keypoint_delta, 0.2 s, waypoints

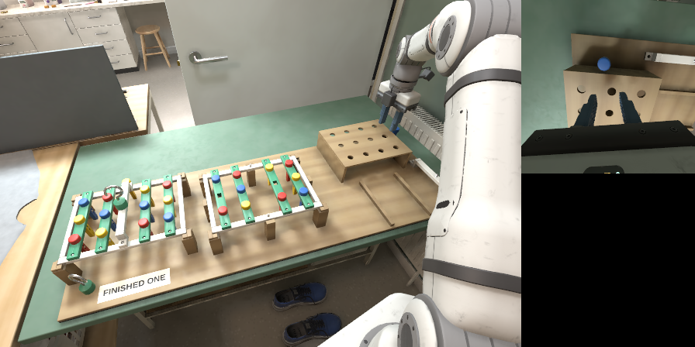R 387 505 722, 0 100 0, 43 0 -90, 36. Base. Camera 632, -2 70 71, 100 3 0

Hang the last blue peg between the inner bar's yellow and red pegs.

R546509522509500504491500498 B501500500
